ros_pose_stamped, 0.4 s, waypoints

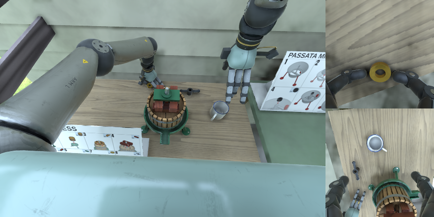R 466 -227 305, -3 -8 -100, -100 1 3, 118, tips 0 -69 145, 23 102 129, 0 67 147, -23 103 129. L 660 111 0, 0 1 -100, 50 87 1, 42, tips 0 30 129, 23 -103 129, 0 -30 130, -23 -103 129. Base. Camera 120 2 697, 48 2 -88, 5 -100 0
right_pose: {position: {x: 0.4657, y: -0.2268, z: 0.3051}, orientation: {x: 0.703, y: -0.710, z: 0.017, w: 0.038}}
right_gripper: {position: 0.1179}
right_thumb: {thumb_x: 0.0000, thumb_y: -0.0688, thumb_z: 0.1450}
right_index: {index_x: 0.0230, index_y: 0.1025, index_z: 0.1291}
right_middle: {middle_x: 0.0000, middle_y: 0.0668, middle_z: 0.1467}
right_ring: {ring_x: -0.0230, ring_y: 0.1029, ring_z: 0.1289}
left_pose: {position: {x: 0.6596, y: 0.1113, z: 0.0001}, orientation: {x: -0.257, y: -0.966, z: -0.004, w: 0.001}}
left_gripper: {position: 0.0420}
left_thumb: {thumb_x: 0.0000, thumb_y: 0.0300, thumb_z: 0.1290}
left_index: {index_x: 0.0230, index_y: -0.1025, index_z: 0.1289}
left_middle: {middle_x: 0.0000, middle_y: -0.0297, middle_z: 0.1298}
left_ring: {ring_x: -0.0230, ring_y: -0.1031, ring_z: 0.1287}
base: {forward: 0.0000, left: 0.0000, turn_left: 0.000}

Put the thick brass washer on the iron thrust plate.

right_pose: {position: {x: 0.4660, y: -0.2267, z: 0.3050}, orientation: {x: 0.703, y: -0.710, z: 0.017, w: 0.038}}
right_gripper: {position: 0.1176}
right_thumb: {thumb_x: 0.0000, thumb_y: -0.0689, thumb_z: 0.1450}
right_index: {index_x: 0.0230, index_y: 0.1027, index_z: 0.1288}
right_middle: {middle_x: 0.0000, middle_y: 0.0669, middle_z: 0.1465}
right_ring: {ring_x: -0.0230, ring_y: 0.1032, ring_z: 0.1293}
left_pose: {position: {x: 0.6593, y: 0.1124, z: -0.0018}, orientation: {x: -0.257, y: -0.967, z: -0.006, w: 0.002}}
left_gripper: {position: 0.0302}
left_thumb: {thumb_x: 0.0000, thumb_y: 0.0254, thumb_z: 0.1289}
left_index: {index_x: 0.0230, index_y: -0.1026, index_z: 0.1288}
left_middle: {middle_x: 0.0000, middle_y: -0.0227, middle_z: 0.1309}
left_ring: {ring_x: -0.0230, ring_y: -0.1033, ring_z: 0.1291}
base: {forward: 0.0000, left: 0.0001, turn_left: -0.001}
